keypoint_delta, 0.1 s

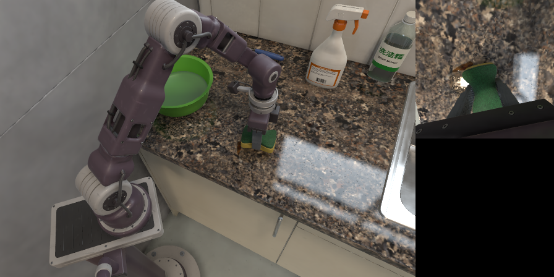R 84 697 471, -1 100 -1, 30 1 95, 47. Camera 716, -8 82 56, 100 9 0

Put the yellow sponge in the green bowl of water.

R488501489502501507499499499
